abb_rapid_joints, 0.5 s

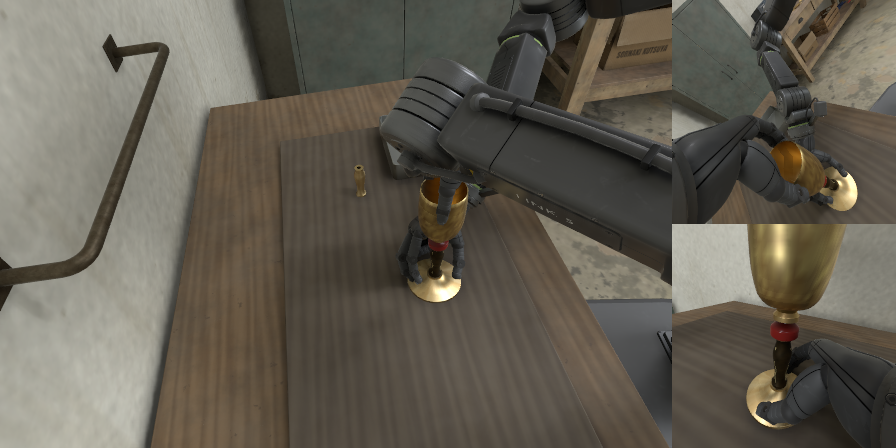R joints 67 27 -98 90 -153 26 -82, 550 48 768, -3 59 -81, 98 18 9, 48, tips 20 9 105, 20 67 105, 9 73 104, -8 34 51, -18 33 47. L joints 93 28 -95 74 127 -68 -64, 548 49 935, 0 0 -100, 21 98 0, 53, tips 13 -3 105, 20 -69 105, 5 -70 105, -8 -33 56, -18 -33 50. Torso joints 649. Camera 625 433 1316, 11 -66 -74, -99 -5 -10
T_ROB_R: MoveAbsJ [67.3,27.2,-98.2,89.7,-153.1,26.1,-81.8], vmax, fine, tool0;
T_ROB_R: g_MoveTo 48.3;
T_ROB_R: Set_thumb [19.9,8.8,104.6];
T_ROB_R: Set_index [19.8,66.6,105.2];
T_ROB_R: Set_middle [8.7,72.8,104.3];
T_ROB_R: Set_ring [-8.2,34.4,51.4];
T_ROB_R: Set_little [-18.1,33.1,46.6];
T_ROB_L: MoveAbsJ [93.4,28.0,-95.2,73.6,126.6,-68.3,-63.7], vmax, fine, tool0;
T_ROB_L: g_MoveTo 53.3;
T_ROB_L: Set_thumb [13.0,-3.4,104.8];
T_ROB_L: Set_index [20.0,-69.1,105.4];
T_ROB_L: Set_middle [5.3,-69.5,105.4];
T_ROB_L: Set_ring [-8.1,-33.4,55.5];
T_ROB_L: Set_little [-18.0,-33.2,50.0];
Set_torso [649.0];

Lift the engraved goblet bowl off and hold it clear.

T_ROB_R: MoveAbsJ [66.7,26.5,-98.8,88.1,-153.0,25.7,-81.9], vmax, fine, tool0;
T_ROB_R: g_MoveTo 32.7;
T_ROB_R: Set_thumb [12.8,13.0,104.4];
T_ROB_R: Set_index [19.8,67.0,105.2];
T_ROB_R: Set_middle [5.6,66.9,105.3];
T_ROB_R: Set_ring [-8.2,34.7,50.4];
T_ROB_R: Set_little [-18.2,34.1,45.7];
T_ROB_L: MoveAbsJ [111.7,32.6,-118.3,101.2,86.2,-37.8,31.5], vmax, fine, tool0;
T_ROB_L: g_MoveTo 33.3;
T_ROB_L: Set_thumb [15.1,-37.7,97.9];
T_ROB_L: Set_index [18.2,-52.5,102.5];
T_ROB_L: Set_middle [4.5,-53.1,101.2];
T_ROB_L: Set_ring [-8.1,-33.3,51.0];
T_ROB_L: Set_little [-17.1,-34.2,46.5];
Set_torso [650.2];
